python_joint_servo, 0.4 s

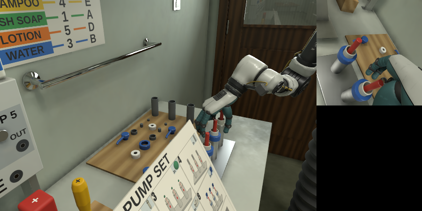R joints -9 20 123 -1 -81 37, 381 -341 120, 0 1 -100, 89 -46 -1, 63, tips 15 7 124, 24 86 125, 6 86 125, -10 40 65, -21 39 59. Torso joints 374. Base. Camera 891 59 515, -53 -73 -43, -81 59 -3
arm.servo_j([-0.162, 0.355, 2.151, -0.014, -1.414, 0.640])
arm.gripper.move(0.063)
arm.move_thumb(0.015, 0.007, 0.124)
arm.move_index(0.024, 0.086, 0.125)
arm.move_middle(0.006, 0.086, 0.125)
arm.move_ring(-0.010, 0.040, 0.065)
arm.move_little(-0.021, 0.039, 0.059)
torso.move(0.374)
base.move(0.000, 0.000, 0.000)

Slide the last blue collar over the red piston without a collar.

arm.servo_j([-0.257, 0.691, 2.254, 0.193, -1.413, 0.880])
arm.move_ring(-0.010, 0.041, 0.066)
arm.move_little(-0.021, 0.039, 0.058)
